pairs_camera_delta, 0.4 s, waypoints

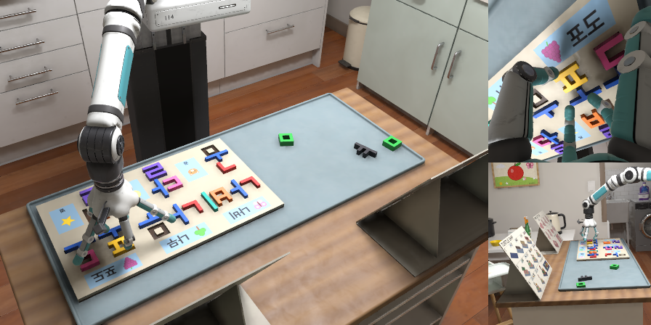R -278 157 1106, -2 77 64, -55 -54 63, 61, tips 0 -39 147, 108 -35 133, 23 31 147, -22 31 147, -111 -36 131. Base. Camera 1698, 1 -76 -65

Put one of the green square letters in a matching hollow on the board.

position x=+82 y=-65 z=+54 rotation rx=+0.2 ry=-20.5 rz=-17.2 grip=-1 thumb thumb_x=+0 thumb_y=+0 thumb_z=+0 index index_x=+4 index_y=-1 index_z=-4 middle middle_x=+0 middle_y=+0 middle_z=+0 ring ring_x=+0 ring_y=+0 ring_z=+0 little little_x=-2 little_y=-1 little_z=-2 | base forward=+0 left=+0 turn_left=+0.0
